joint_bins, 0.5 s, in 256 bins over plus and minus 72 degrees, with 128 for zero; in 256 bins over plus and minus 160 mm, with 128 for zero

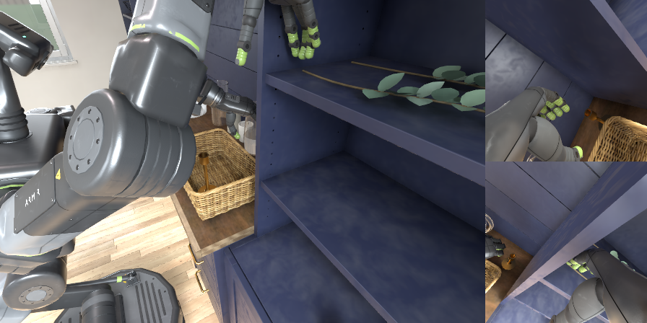R joints 142 33 -71 62 -98 110 -152, 534 -255 502, 0 0 -100, 100 0 0, 96, tips 15 -12 123, 21 106 124, 4 106 125, -13 107 122, -28 104 102. L joints 97 10 -60 92 43 -84 33, 603 -60 242, 33 2 -94, -80 54 -27, 61, tips 14 -9 124, 21 -84 125, 4 -85 125, -12 -85 122, -28 -87 110. Torso joints 163. Camera 283 -618 584, 38 72 -57, 88 -48 -2

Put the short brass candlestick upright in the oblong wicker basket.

128 128 128 128 128 128 128 255 128 128 128 128 128 128 128 128 128 128 128 128 128 128 128 125 112 136 89 123 133 165 161 128 128 128 128 128 128 128 128 128 128 128 128 128 128 128 128
